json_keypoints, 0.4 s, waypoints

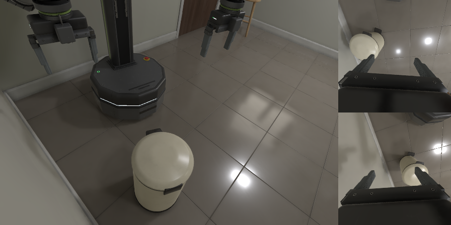R 464 -391 701, 0 0 -100, 0 100 0, 110. L 598 41 714, 0 0 -100, 0 100 0, 110. Camera 936 -452 992, -48 47 -74, 59 80 12
{"right": {"points": [463.9, -390.8, 821.0, 463.7, -455.6, 700.9, 463.6, -325.6, 701.1]}, "left": {"points": [597.9, 40.8, 834.4, 597.6, 106.1, 714.5, 597.6, -23.9, 714.3]}}

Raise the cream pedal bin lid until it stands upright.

{"right": {"points": [464.2, -390.3, 720.0, 464.1, -455.2, 599.9, 463.9, -325.2, 600.0]}, "left": {"points": [597.8, 40.9, 733.2, 597.7, 106.0, 613.3, 597.7, -24.0, 613.1]}}
